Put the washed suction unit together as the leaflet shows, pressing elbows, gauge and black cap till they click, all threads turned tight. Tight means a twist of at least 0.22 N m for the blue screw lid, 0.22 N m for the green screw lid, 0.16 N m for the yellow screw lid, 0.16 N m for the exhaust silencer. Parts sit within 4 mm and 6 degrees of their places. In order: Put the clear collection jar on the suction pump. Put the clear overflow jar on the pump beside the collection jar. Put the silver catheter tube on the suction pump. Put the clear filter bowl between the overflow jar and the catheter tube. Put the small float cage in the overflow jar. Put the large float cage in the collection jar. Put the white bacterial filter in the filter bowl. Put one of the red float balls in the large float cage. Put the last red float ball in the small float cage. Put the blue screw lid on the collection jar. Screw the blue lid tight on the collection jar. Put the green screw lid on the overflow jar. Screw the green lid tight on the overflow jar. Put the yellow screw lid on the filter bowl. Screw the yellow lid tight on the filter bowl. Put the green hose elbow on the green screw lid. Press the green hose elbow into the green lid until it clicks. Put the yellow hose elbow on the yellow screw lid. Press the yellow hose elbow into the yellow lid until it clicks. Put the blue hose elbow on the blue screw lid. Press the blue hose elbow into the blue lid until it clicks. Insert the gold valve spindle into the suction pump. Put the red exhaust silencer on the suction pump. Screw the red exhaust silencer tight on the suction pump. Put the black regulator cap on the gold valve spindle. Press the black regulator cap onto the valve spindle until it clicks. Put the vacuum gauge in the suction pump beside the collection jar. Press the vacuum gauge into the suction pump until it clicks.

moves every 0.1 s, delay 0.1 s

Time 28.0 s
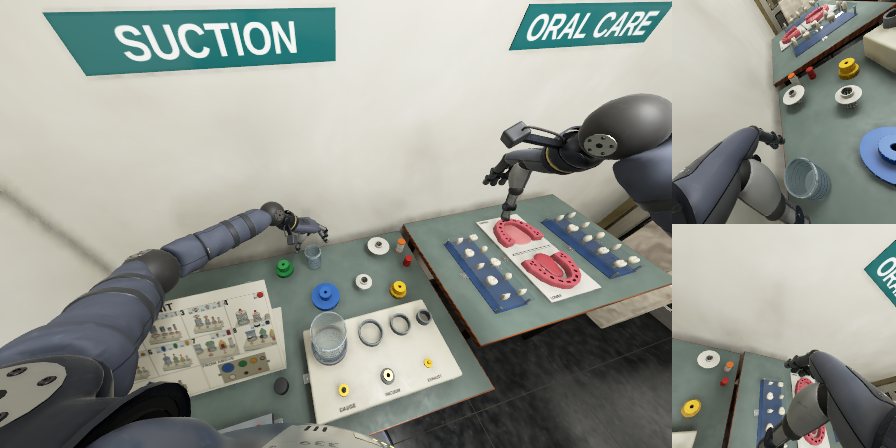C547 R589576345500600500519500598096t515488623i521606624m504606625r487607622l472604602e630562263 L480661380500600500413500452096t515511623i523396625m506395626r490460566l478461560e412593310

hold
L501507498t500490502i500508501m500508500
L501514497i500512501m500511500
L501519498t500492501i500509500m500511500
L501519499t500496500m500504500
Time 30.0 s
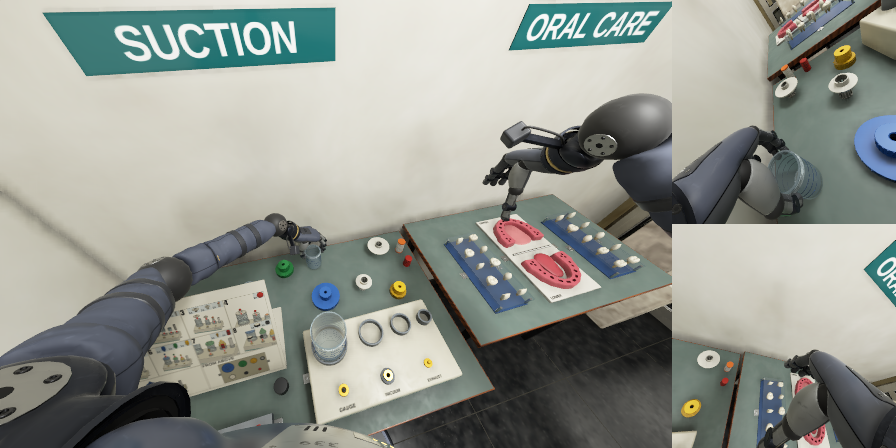C547 R589576345499600500519500598096t515488623i521606624m504606625r487607622l472604602e630562263 L480672380500600500412500452056t515490624i523419625m506418625r490460566l479461560e416598308

Lt501492500i500501500m500503499l500500499
Lt502485499i500504500m500506499r500500497l500500497
Lt502480498i500508499m500509498l501500497
L500499500t501483498r500500497
L500493500t501482498i499510499m500511498r500500497l501499497
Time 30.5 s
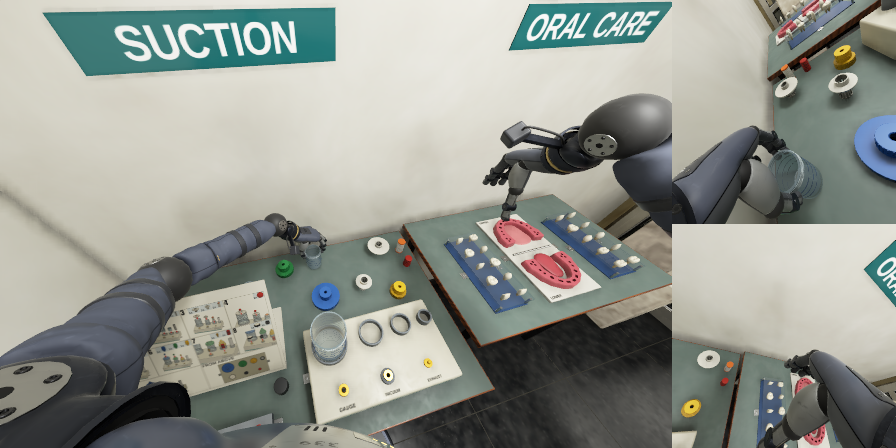C547 R589576345499600500519500598096t515488623i521606624m504606625r487607622l472604602e630562263 L480672380500600500412500452053t516488624i524419625m506419625r490460563l479461557e416598308

L501486499m500510498
L506480492500501500500r500500497
L512478482500504500500r500500497l500500498
L518477471500506500500
L524478462500507500500r500499497l500500498e485492497
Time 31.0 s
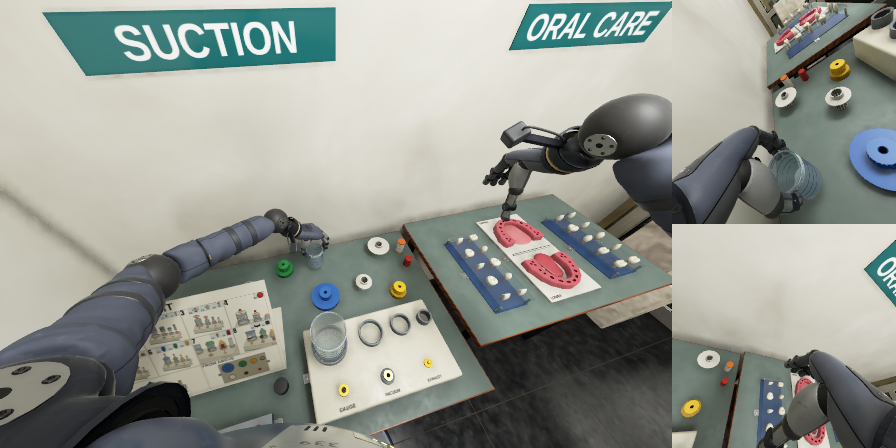C547 R589576345499600500519500598096t515488623i521606624m504606625r487607622l472604602e630562263 L483664374500600500411500455053t516488625i524420625m506420625r490460559l479460554e412595308

L528480458500508500500
L529481457499509500500
L529483456499510500500r499499499l500499499
L529484456500510500500
L529485456500510500500
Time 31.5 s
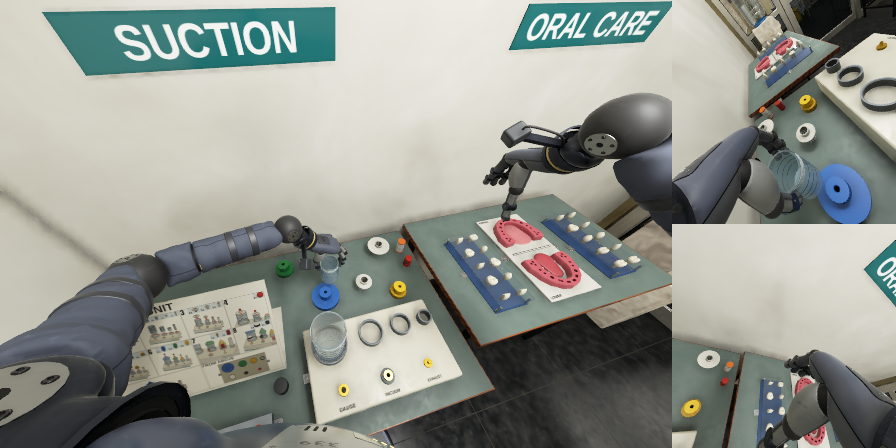C547 R589575345499600500519500598096t515488623i521606624m504606625r487607622l472604602e630561263 L498653351500600500405500470053t516488625i524420625m506420625r490459557l478459552e407593307

L529485455499510500500r500498499l500499499
L530486455499510500500
L530486456499510499500
L530487456500510499500
L530489455500509500500
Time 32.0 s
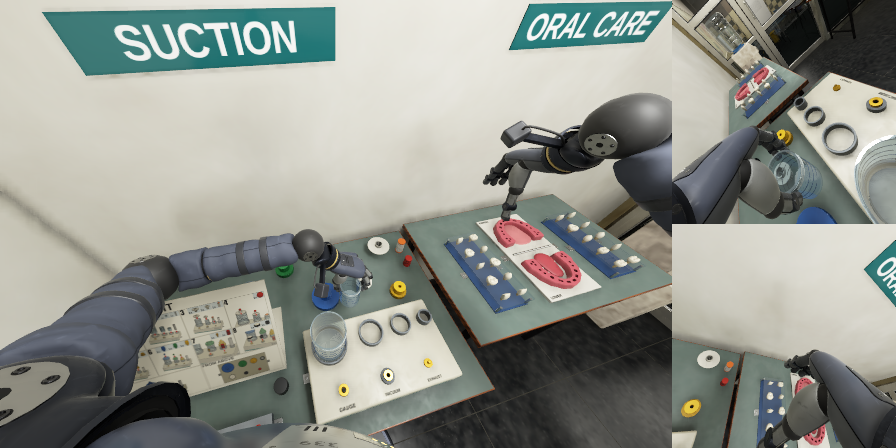C547 R589575345499600500519500598096t515488623i521606624m504606625r487607622l472604602e630561263 L514646327500600500401500488053t516488625i524420625m506420625r490457556l478458551e411595308

L528492457499508500500
L525496462499507500500e522508504
L518502472500505500500e517507502
L511506483500503500500e511506500
L505505492
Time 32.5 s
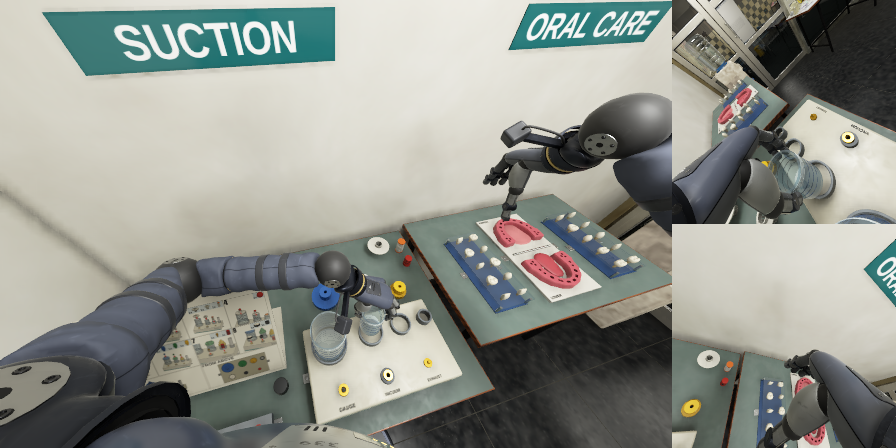C547 R589575345499600500519500598096t515488623i521606624m504606625r487607622l472604602e630561263 L526644308500600500400500501053t516488625i524420625m506420625r490457556l478458550e422600310

hold
hold
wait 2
L500501500
L499504500
L499505499
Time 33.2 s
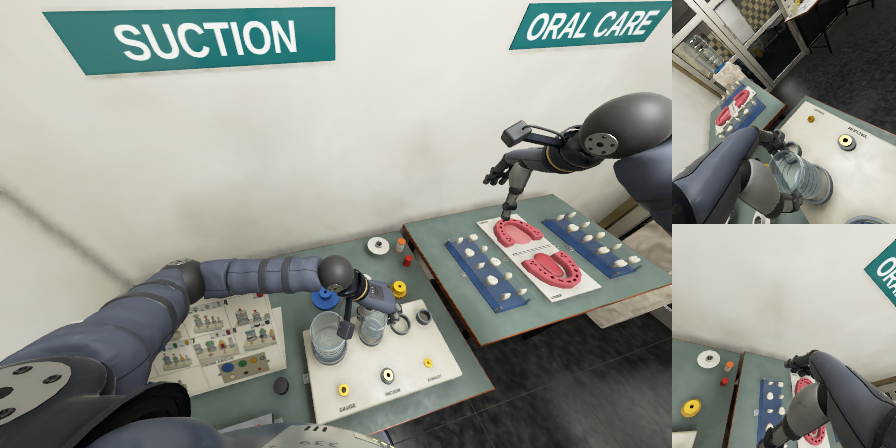C547 R589575345499600500519500598096t515488623i521606624m504606625r487607622l472604602e630561263 L527644307500600500400500501053t516488625i524420625m506420625r490457556l478458550e424601309

L499505499
L500505499
L500506500
L500505500
L500505500
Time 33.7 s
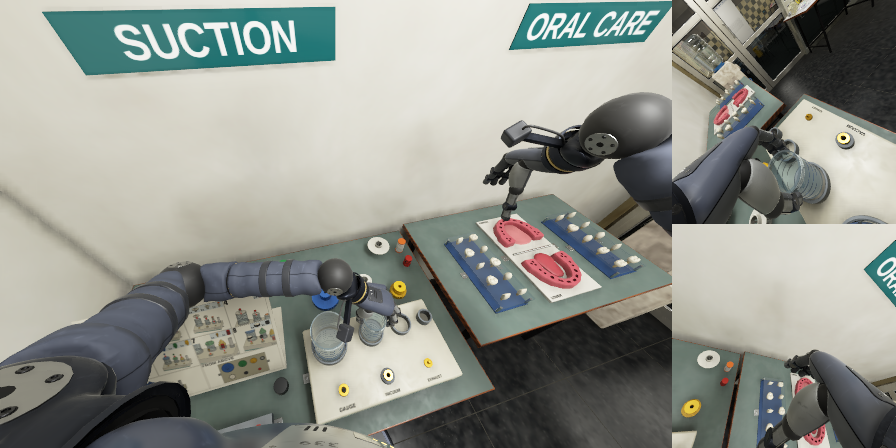C547 R589575345499600500519500598096t515488623i521606624m504606625r487607622l472604602e630561263 L527648307500600500400500501053t516488625i524420625m506420625r490457556l478458550e423602308

L500505500
L500506500
L500506500
L500505500
L500505500
